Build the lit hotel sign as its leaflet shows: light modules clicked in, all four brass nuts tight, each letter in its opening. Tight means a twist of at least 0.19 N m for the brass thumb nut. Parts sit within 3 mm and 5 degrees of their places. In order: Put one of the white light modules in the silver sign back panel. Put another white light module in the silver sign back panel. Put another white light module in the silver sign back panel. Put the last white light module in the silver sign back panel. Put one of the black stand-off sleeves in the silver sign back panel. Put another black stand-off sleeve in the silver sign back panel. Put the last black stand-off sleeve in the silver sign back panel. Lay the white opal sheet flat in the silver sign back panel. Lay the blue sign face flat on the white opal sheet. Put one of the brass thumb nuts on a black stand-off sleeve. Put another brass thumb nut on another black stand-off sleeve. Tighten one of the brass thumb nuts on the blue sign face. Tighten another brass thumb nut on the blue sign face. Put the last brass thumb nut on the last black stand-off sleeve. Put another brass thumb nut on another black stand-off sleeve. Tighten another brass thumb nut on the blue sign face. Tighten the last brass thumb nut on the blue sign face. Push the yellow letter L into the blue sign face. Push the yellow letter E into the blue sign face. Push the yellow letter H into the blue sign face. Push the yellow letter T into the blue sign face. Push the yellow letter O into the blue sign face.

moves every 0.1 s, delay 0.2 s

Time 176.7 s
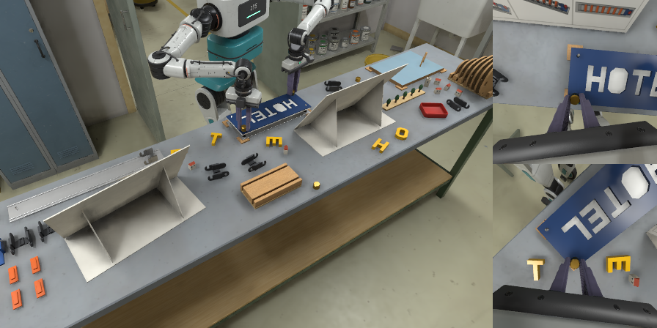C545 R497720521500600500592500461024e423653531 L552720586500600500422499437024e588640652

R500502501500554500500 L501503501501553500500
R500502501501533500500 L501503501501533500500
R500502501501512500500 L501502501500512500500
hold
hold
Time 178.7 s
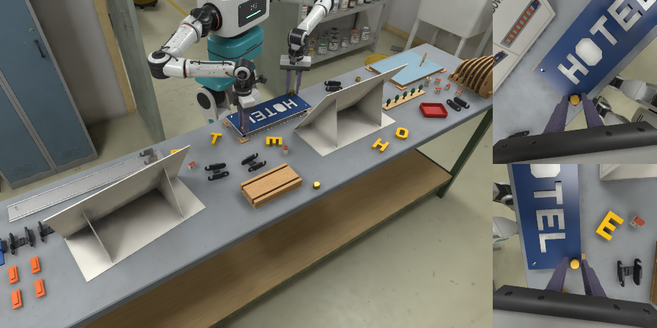C545 R497720522500600500543500410033e422653531 L552720586500600500400500504033e588641652

R500500499500440500500 L500500499500440500500
R500500500500440500500 L500500500500440500500
R500500500500440500500 L500500500500441500500
R500500500500441500500 L500500500500441500500e499495499
R500500500500441500500 L500500500500440500500
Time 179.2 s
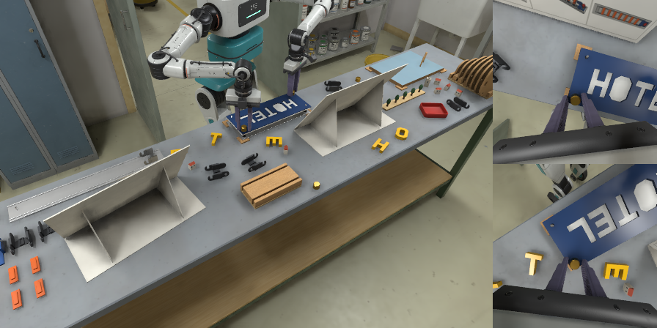C545 R497720522500600500600500499033e422653531 L553720586500600500452500412033e588640651

R500500500500440500500 L500500500500440500500
R500500500499440500500e502496499 L500500500500440500500
R500500500499440500500 L500500500500440500500
R500500500500440500500 L500500500500440500500e499493500
R499501500500441501500 L500500500500441500500
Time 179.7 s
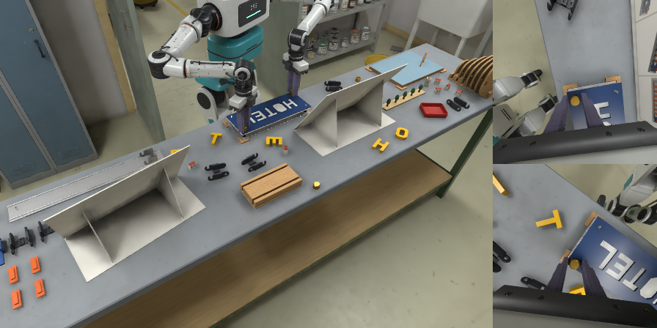C545 R497720522500600500544500590033e422652531 L553720586500600500559500419033e587638651

R500500500500441500500 L500500500500441500500
R500500500500440500500 L500500500500440500500
R500500500500440500500 L500500500500440500500
R500500500500440500500 L500500500500440499500
R500500500500440500500 L500500500500441499500
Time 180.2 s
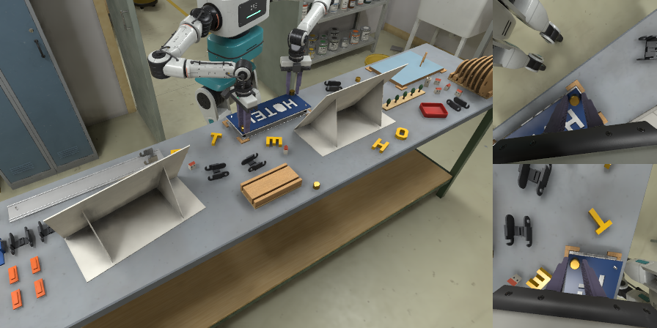C545 R497721522500600500439500579033e423652531 L553720586500600500598500518033e587635651

R500500500500441500500 L500500500500441500500
R500500500500441500500 L500500500500440500500e498491500
R500500500500442499479 L500500500500442500480
R500500500500460499500 L500500500500461500500
R500500500500484500500 L500500500500484500500
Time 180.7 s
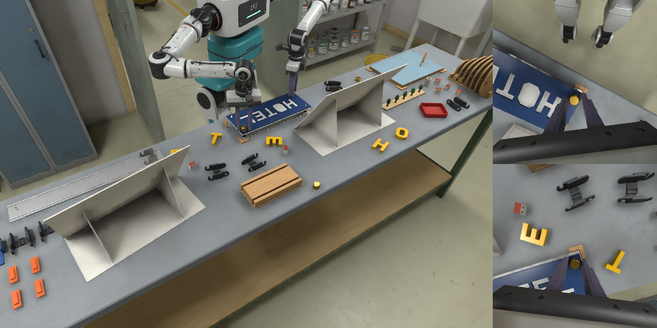C545 R497720522500600500402500479033e423653531 L553720586500600500527500596033e586632650

L500500500
hold
hold
R500500500500502500500 L500500501500502500500
R500500500500520500500e499497500 L500500501500520500500
R500500500500544500500 L500500501500544500500
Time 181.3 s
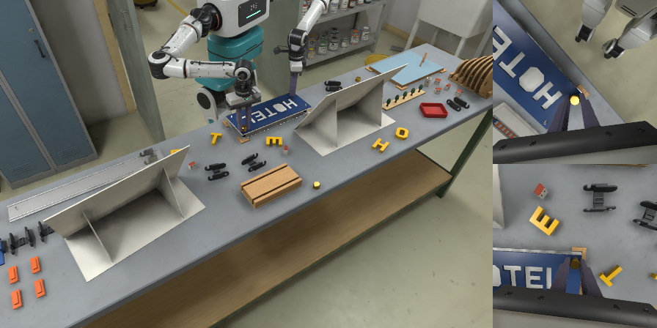C545 R497721522500600500410500456024e423653531 L553721586500600500503500600024e585631650

R500500500500556500500 L500500501500557500500
R500500500500559500500 L500500501500560500500
R500500500500560500500 L500500501500560500500
R500500500500560500500 L500500501500560500500
R500500500500560500500 L501500501500561500500
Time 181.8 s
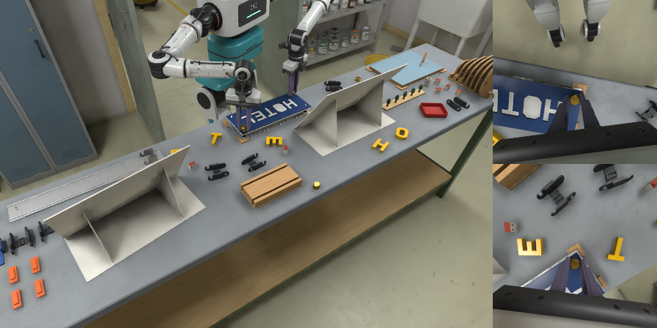C545 R497721522500600500405500530024e422652531 L553721586500600500571500570024e586634650

R500500500500560500500e502497499 L501500501500561500500
R500500500500560500500 L501500502500560500500
R500500500500559500500 L501500502500560500500
R500500500500559501500 L501500501500561500500e501501501
R500500501500560500500 L501500501501561499500
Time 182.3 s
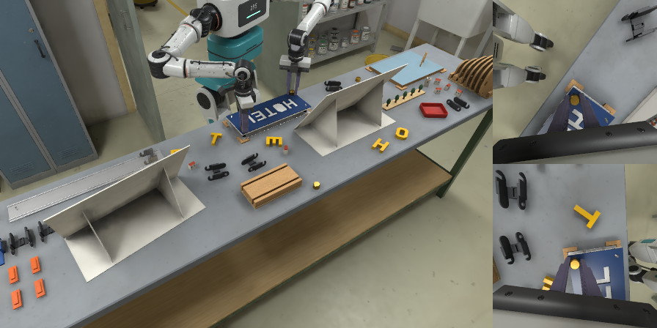C545 R497721522500600500486500599024e422652531 L552721586500600499594500467024e587637651

R500500501500560500500 L502500501500560499500
R500500501500560500500 L502500501500560500500
R500500501500560500500 L502500501500560500500
R500500501501560500500 L502500501500560499500
R500500501501559500500 L502500501500559499500
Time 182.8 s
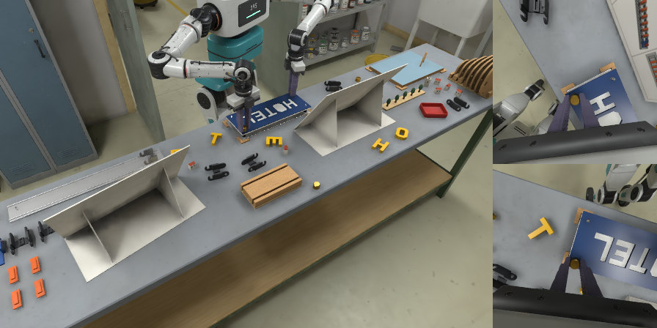C545 R497721521500600500583500555024e422653531 L552721586499600500510500401024e588639651

R500500501500559500500 L502500500500559499500
R500500501500560500500 L502500500500560500500
R500500501500560500500e499498500 L502500500500560500500
R501500501500560500500 L501500500500560500500
R501500501500558500500 L501500500499558500500
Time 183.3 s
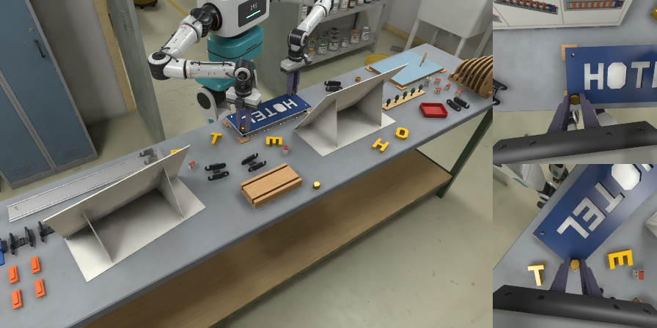C545 R497721521500600500586500449024e423653531 L552721586499600500415500448024e588641651

R501500501500539500500 L501500500499539500500
R501500501500516499500 L501500500500516500500
hold
R501500501500500500500
hold
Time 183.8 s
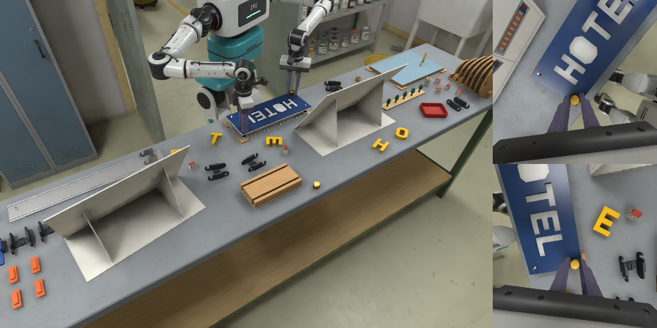C545 R497721522500600500523500403024e422653531 L552721586500600500403500525024e588642652

hold
R501500501500499500515 L501500500500500500514
R501500501500499500509 L501500500500500500509
hold
hold
hold
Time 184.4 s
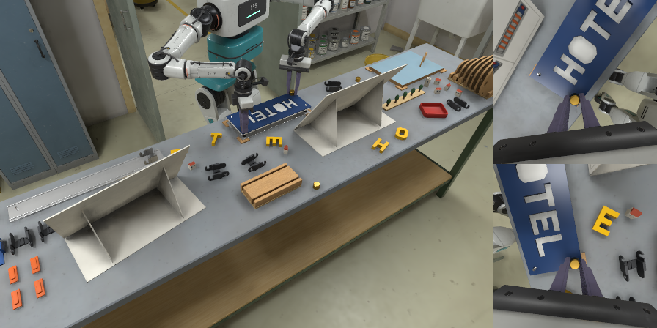C545 R497721522500600500522500403026e423653531 L552721586500600500403500526024e588642652

R500500499
R500500499500498500500 L499500500500498500500
R500500500500480500500 L499500500500479500500
R500500500500457500500 L500500500500456500500e499495499
R500500500500444500500e498497500 L500500500500444500500
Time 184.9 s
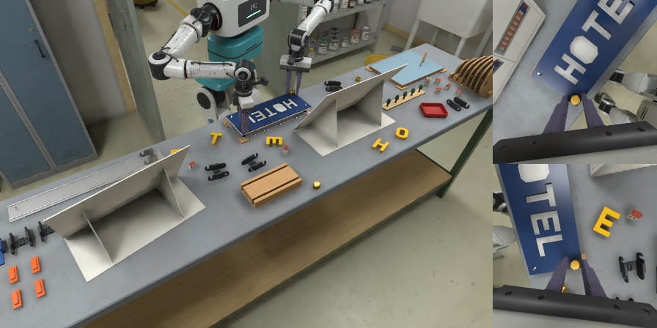C545 R497721522500600500527500404033e423653531 L553721586500600500402500521033e588642652

R499500500500440500500 L500500500500441500500
R500500500500440500500 L499500500500440500500
R500500500500440500500 L500500500500440500500
R500500499500440500500 L500500500500440500500
R500500500500441500500 L500500500500440500500
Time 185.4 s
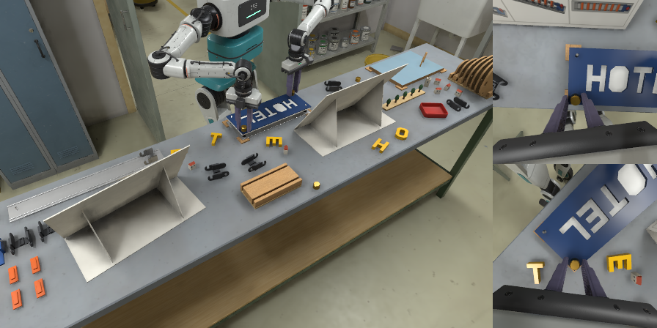C545 R497721522500600500597500477033e422653531 L553721586500600500434500425033e588640651

R500500500500441501500 L500500500500441500500
R500500500500440501500 L500500500500441500500
R500500500500440500500 L500500500500440500500e499493500
R500500500500440500500e498497500 L500500500500440500500
R500500500500440500500 L500500500500440500500
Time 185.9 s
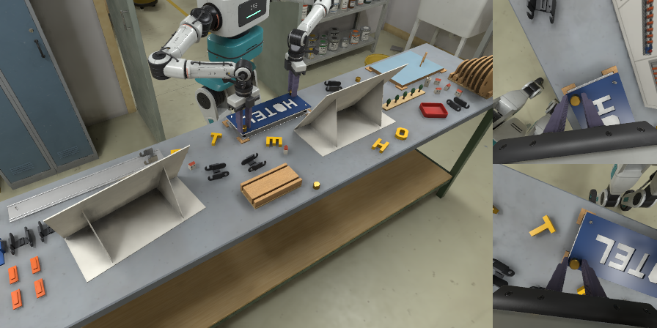C545 R497721522500600500563500577033e423653531 L553721586500600500539500408033e588639651

R500500500500441500500 L500500500500440500500
R500500500500441500500 L500500500499441500500
R500500500500440500500 L500500500499441500500
R500500500500440500500 L500500500500440500500
R500500500500440500500 L500500500501440500500
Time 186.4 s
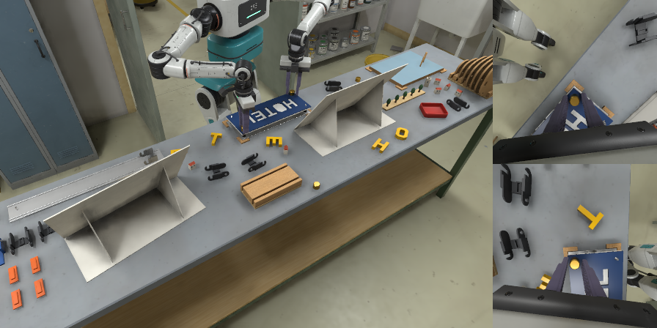C545 R497721522500600500458500591033e422653531 L553721586500600500600500495033e587636651

R500500500500440500500e501496499 L500500500500441500500
R500500500500441500500 L500500500500441500500
R500499500500441499500 L500500500500440500500
R499500500500442500479 L500500500500442500479e497490498
R499500500500460500500 L500500500500460500500
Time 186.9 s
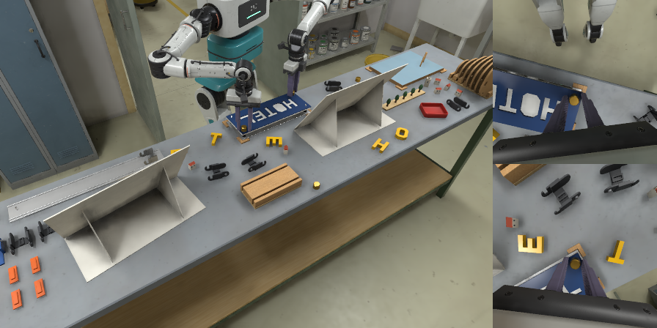C545 R497721522500600500400500501033e423652531 L553721586500600500548500588033e586634651

R500500500500484500500 L500499500500484500500
hold
hold
hold
R500500500500502500500 L500500501500502500500
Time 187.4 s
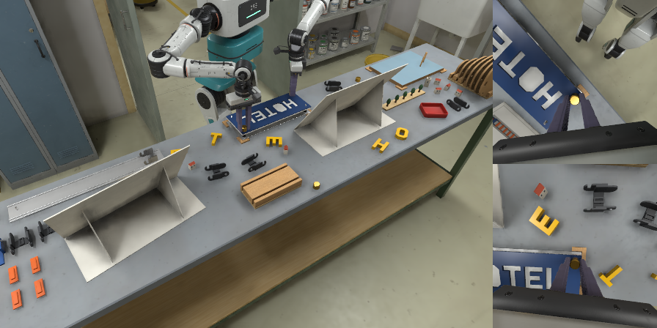C545 R497721522500600500410500456024e423651531 L553721586500600500503500600024e586631650

R500500500500520500500 L500500501500520500500
R500500500500544500500 L500500501501544500500
R500500500500557500500 L500500501500557500500
R500500500500559500500 L500500501500560500500
R500500500500559500500 L500500501500560500500
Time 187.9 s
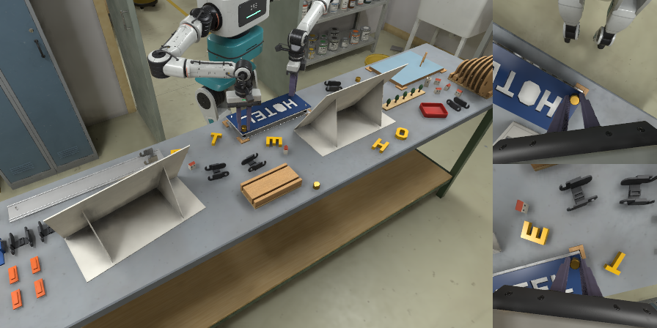C545 R497721522500600500400500498024e423652531 L553721586500600500544500590024e586632650

R500500500500560500500 L500500501500560500500
R500500500500560500500 L500500502500561500500
R500500500500560500500 L501500502500561499500
R500500500500560500500 L501501502500560499500
R500500500500560500500 L501501502501560500500
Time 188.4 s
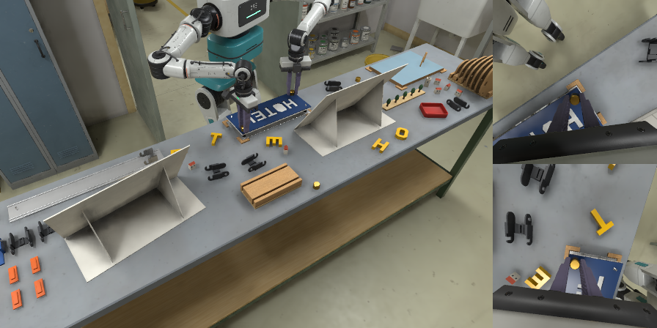C545 R497721522500600500454500589024e422652531 L552721586500600499600500499024e587636651

R500500500500559500500e499499500 L501501502501561499500
R500500500500559500500 L502501502501561499500
R500500501500560500500 L502501501500560500500e500500500
R500500501500560500500 L502501501500560500500
R500500501500560500500 L502501501500560499500
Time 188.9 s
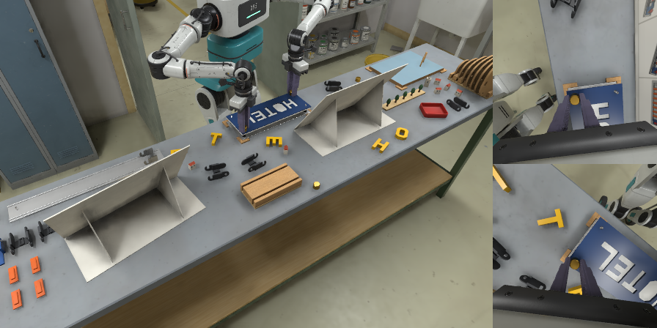C545 R497721521500600500560500580024e422653531 L552721586500600500543500410024e587639651

R500500501500560500500e500498500 L502501501500560499500
R500500501500559500500 L502501500500561499500
R500500501501559500500 L502501500500561499500
R500500501501560500500 L502501500500560499500
R500501501500560500500 L502501500500560500500
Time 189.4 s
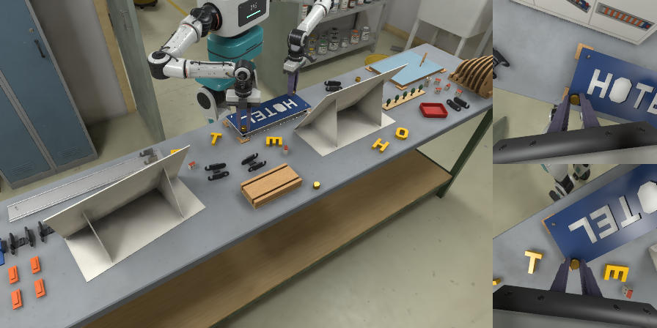C545 R497721521500600500598500481024e422653531 L552721586499600500437500422024e588639651

R500501501500560500500 L502501500500560500500
R500501501500558500500e499499500 L501501500500558500500
R500501501500539500500 L501501499500539500500
R500500501500516500500 L501501499500516500500
hold
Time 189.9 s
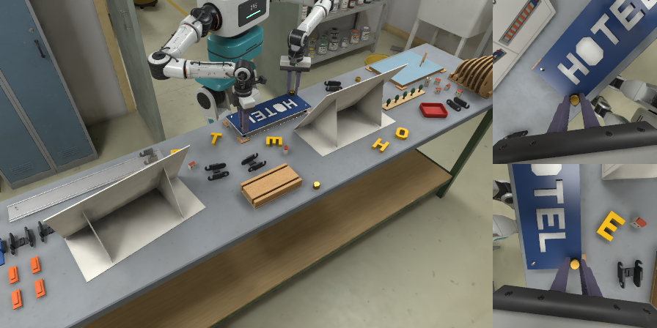C545 R497721522500600500529500404024e422653531 L552721586500600500402500519024e588641651

hold
L500500500500500500500
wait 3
R501500500500500500515 L500500500500500500515
R501500500500499500509 L500500500500500500509
hold
hold
